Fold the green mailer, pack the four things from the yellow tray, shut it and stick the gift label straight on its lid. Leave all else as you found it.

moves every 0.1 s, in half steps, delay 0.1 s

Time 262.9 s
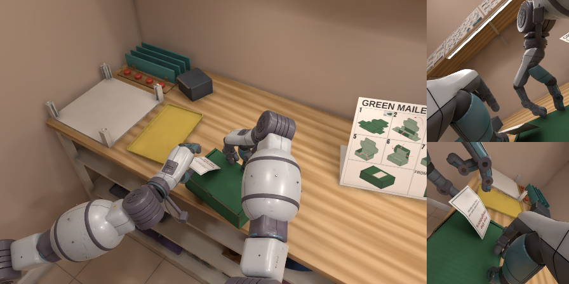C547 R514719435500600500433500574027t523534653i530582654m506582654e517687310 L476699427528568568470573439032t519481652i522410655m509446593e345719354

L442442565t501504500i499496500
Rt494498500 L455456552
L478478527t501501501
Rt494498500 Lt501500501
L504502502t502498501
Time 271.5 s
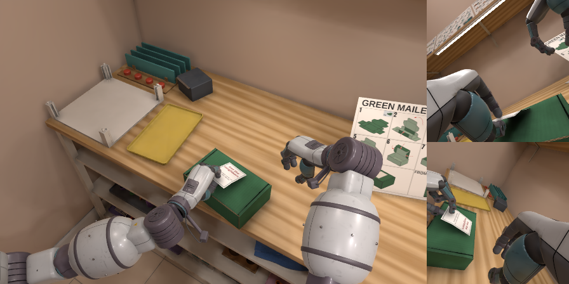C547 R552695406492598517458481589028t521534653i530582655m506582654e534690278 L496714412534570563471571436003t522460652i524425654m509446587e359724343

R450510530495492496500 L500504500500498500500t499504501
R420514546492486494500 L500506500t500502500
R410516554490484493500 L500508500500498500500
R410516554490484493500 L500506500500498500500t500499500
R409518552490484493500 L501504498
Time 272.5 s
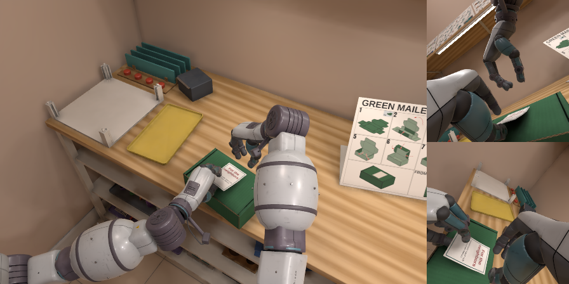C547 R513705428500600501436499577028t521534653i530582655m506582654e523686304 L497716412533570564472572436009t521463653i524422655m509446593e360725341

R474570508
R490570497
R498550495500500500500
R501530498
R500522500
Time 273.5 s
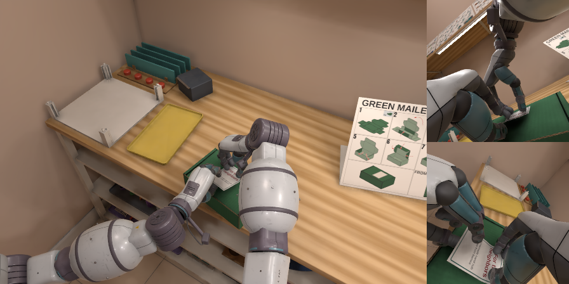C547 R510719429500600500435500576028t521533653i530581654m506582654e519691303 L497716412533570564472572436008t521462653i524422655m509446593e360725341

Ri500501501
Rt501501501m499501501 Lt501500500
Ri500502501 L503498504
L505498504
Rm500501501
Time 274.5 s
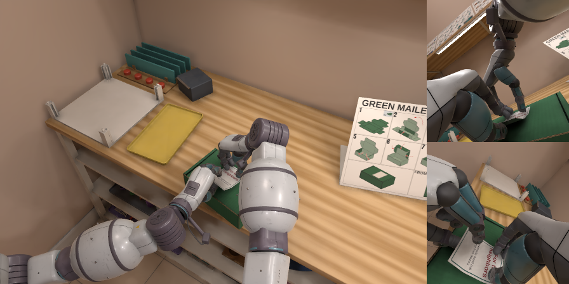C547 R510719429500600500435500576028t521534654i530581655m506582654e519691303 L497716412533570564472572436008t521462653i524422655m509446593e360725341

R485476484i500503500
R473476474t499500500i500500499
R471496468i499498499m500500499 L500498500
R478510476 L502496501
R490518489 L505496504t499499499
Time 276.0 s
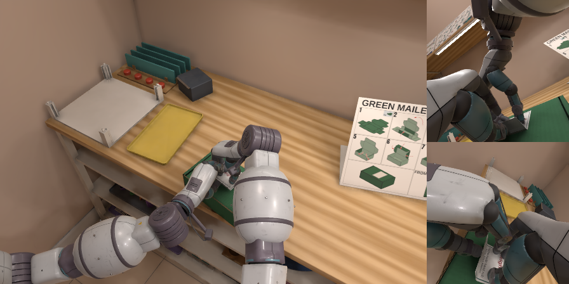C547 R504719423500600500435500576029t522533653i530581654m506582654e518695298 L498714414533570564472572436009t522463653i524422655m509446593e362725343

Rt500505499i500499500m499500500 L497498496
R501518498t501510499i500496499m500498500 L493498492e491500500
L489498490t499497499e487500498
Rt500507499 L488496488t499496499e488500497
Rt500503499i500499500 L488496488t499495499e490500493
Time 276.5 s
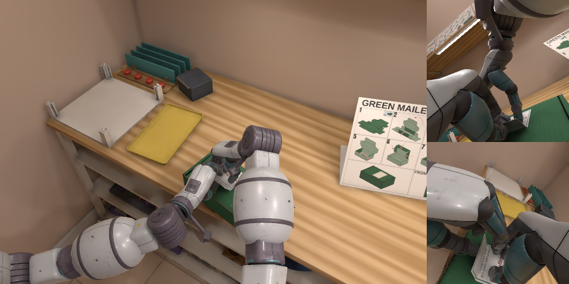C547 R504719423500600500435500576019t522539652i530577654m506580654e518695298 L497714412533570564472572436010t521464654i524422655m509446593e360725342

R500516500t499499500i500502500m500501500 L488494488t499494499e490500493
Rt499497501i500503501 L491494491e494500495
Rm500503501 L495494493t499494498e496500498
Rt498496501i500504501
Lt498494498
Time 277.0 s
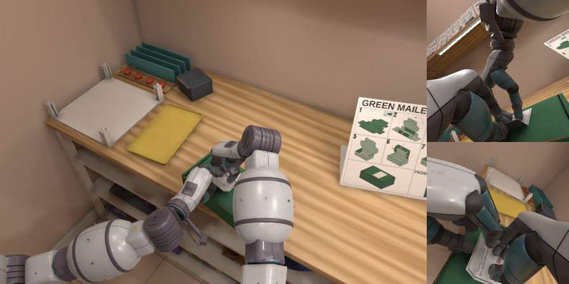C547 R504719423500600500435500576018t523540652i530577653m506580653e518695298 L495714411533570564473572436009t522463654i524422655m509446593e358725341

Rt498495501 Lt499497499
L500506500501500498500t500503501
R502514501i500504501 L503510504502500496500
R501498498t498494501m500503501 L499512502501500494500t501503501
R499480497e497502501 L496512500502500492500
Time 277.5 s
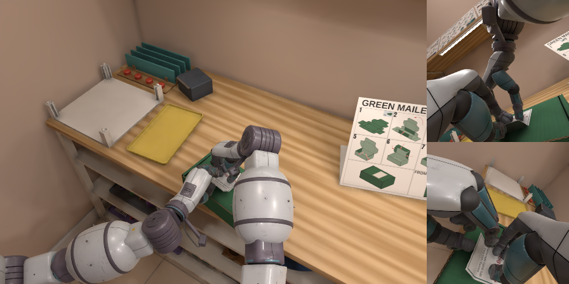C547 R504719423500600500435500576019t523540652i530578653m506580653e518695298 L495714410534569564474573436007t521461653i524422655m509446593e357725340

R486474487t499493501i500506501m500504501e496506494 L493512497503500493500
R473476474t500497500i500502500m500501500 L492510494503500493500
R463492462t500496500i500504500m500503500 L495508493
R464500463
R476512475
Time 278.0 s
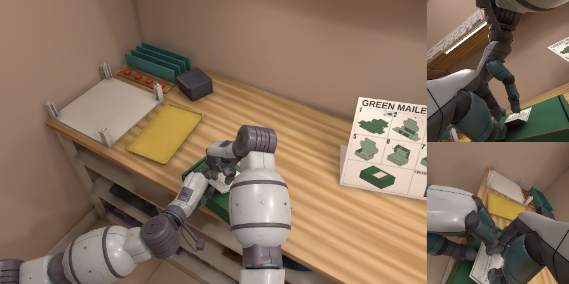C547 R499715417500600500435500576033t521531653i530585654m506585654e517698293 L494716409538565565478575438008t521462653i524422655m509446593e355725338

R491518491
R498522499
R500524500 L499502502
R500526500 Lt501496499
R500528500i500501501 Lt501495499
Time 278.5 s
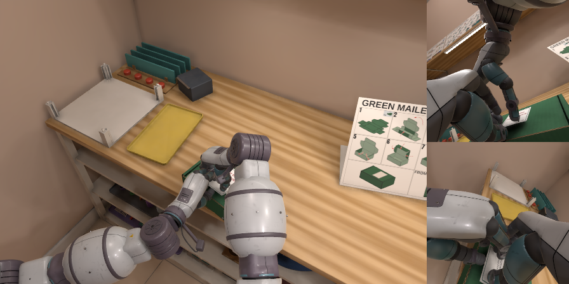C547 R497719415500600500435500576035t521530653i530586654m506586654e516700291 L494717409538565565478575438010t521464654i524422655m509446593e355725338

R500516500 Lt500498499
Lt500500499
R502516501m499501501 Lt500501500
hold
hold
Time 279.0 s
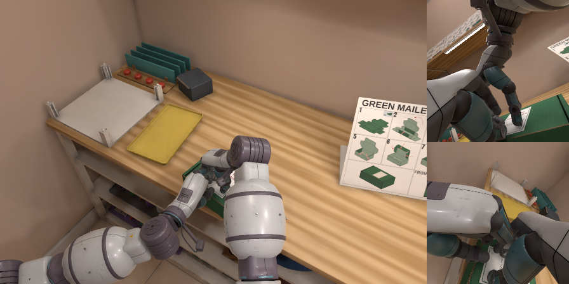C547 R496720415500600501435499576035t521529653i530585654m506585654e516700291 L494717409538565565478575438008t521463653i524422655m509446593e355725338

Ri500502500m500502501
R502514501 Lt500502500i499498500
R502492501i500503500 L494494495t500503500i499497500
R502466501i500503501m500503502 L484488488t500501500i499498500
R511444501m500502501 L477486483t500504500i499496500
R522436495502502501500t500498500i500501500m500501499 L476494482t500501500i500499500
R550452488505508504500m500501499 L482518487t500504500i499496500e477498491
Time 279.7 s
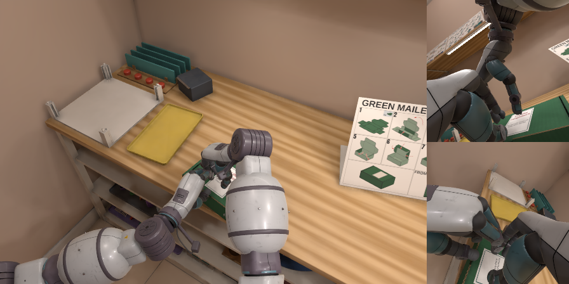C547 R499709415500600501436499577039t521529653i530588655m506588655e519697293 L489715406538566565478575438014t521466653i523418655m509446593e351725336

R579466482506512505500m500500499 L491540496t500501500i500499500e485498495
R601474479508514506500t500497500i500502500m500502500 L504546506t500504500i499496500e496500498
R603476478508514506500t500498500i500501500m500501500 L514540513t500507500i499494500e509500500
R603476478508514506500t500496500i500503500m500504500 L521524521e519500507
R603476478509514504500t500499500i500501500m500501500 L522510524e524500514
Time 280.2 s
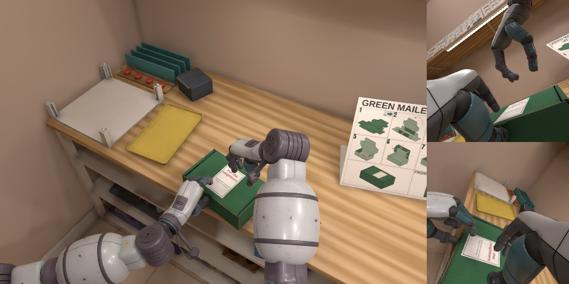C547 R524702410495599509446490584045t521525653i530591655m506591654e527694284 L491723408538565565478575438025t521474653i522411655m509446593e351725336

R602478478509514504500t500496500i500504500m500504500 L523504526e525500517
R603478478508514506500t500499500i500501500m500501500 L526502525e528500516
R603474478508514506500t500496500i500504500m500504500 L526502525t501501501e528498516
R601478479507514503500t500496500i500503500m500503500 L524502525e526498515
R566486487505510503500 L515502516e517500510
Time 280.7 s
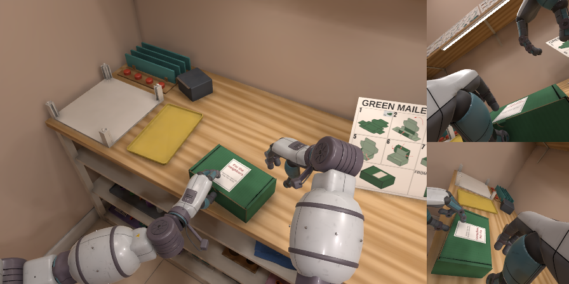C547 R550696405492598517457481588054t521521653i530595655m505595654e533691277 L497724415538566565478575438027t521475654i522410655m509446593e357725340

R527494495 Lt501500500e509500504
Lt501499500
L499498502
R498502499
Lt501499499
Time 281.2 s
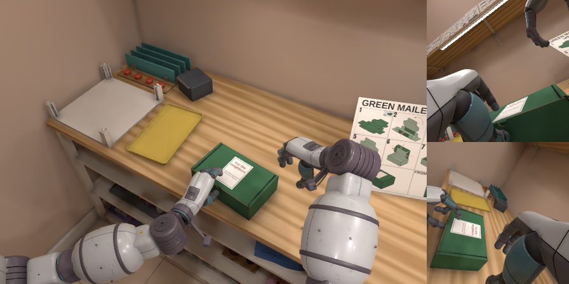C547 R551695404492598517458481589055t521520653i530596655m505596654e534690277 L498723415538566565478575438027t522475654i522410655m509446593e358725340

R501504498 L501502498t501498499
R500504500 L499504497
hold
Lt500499500
Lt499500500
hold
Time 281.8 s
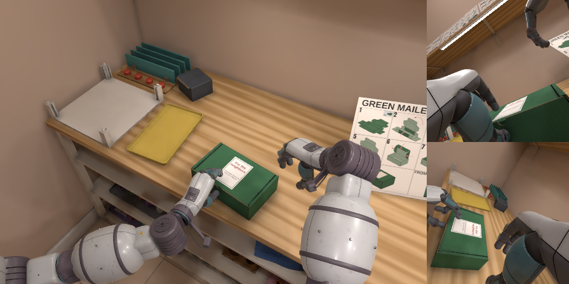C547 R551696404492598517458481589055t521520653i530596655m505596654e534691277 L498724415538566565478575438025t522474653i522410655m509446593e358725340

L492496494t500503501i500497500
L476488480t500504501i500496500
L460472472t500502500i500498500
L453448478t500504500i500496500e459496498
L450428489t500501500i500499500e460492510
L449420496t500504500i500496500e464490516
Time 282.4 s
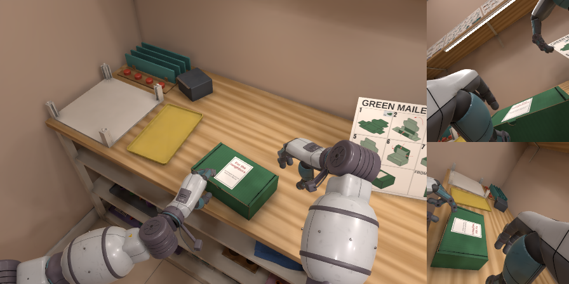C547 R551696404492598517458481589055t521520653i530596655m505596654e534691277 L490716410538565565478575438032t522478653i522405655m509446593e350724339

L448418497t500501500i500499500e465490517
L448416497t500504500i500496500e469490518
L457430497t500507500i500493500e477490516
L477462498t500508500i500493500
hold
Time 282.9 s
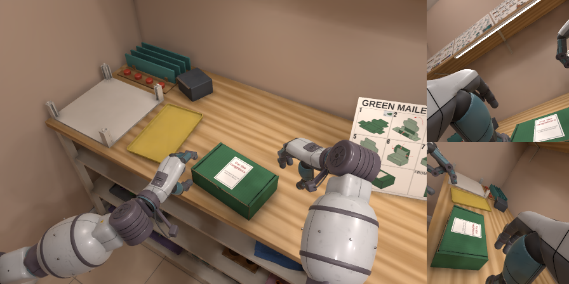C547 R551696404492598517458481589055t521520653i530596655m505596654e534691277 L477697409538566565478575438042t521484654i522399655m509446593e342722343

hold
hold
hold
hold
hold
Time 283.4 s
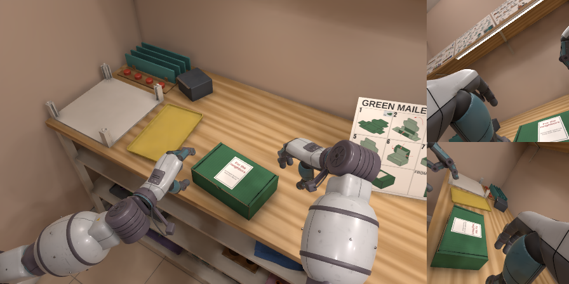C547 R551696404492598517458481589055t521520653i530596655m505596654e534691277 L477696410538566565478575438046t521488654i522396655m509446593e343722343

L500500500
hold
hold
hold
hold
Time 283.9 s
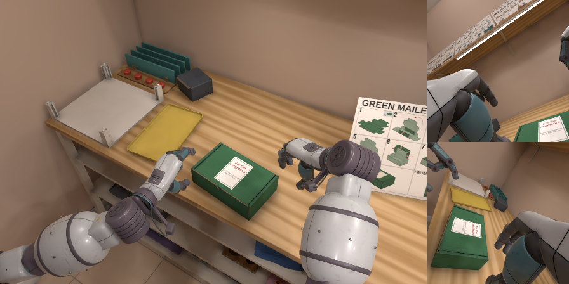C547 R551696404492598517458481589055t521520653i530596655m505596654e534691277 L477696410538566565478575438046t521488654i522396655m509446593e343722343

done
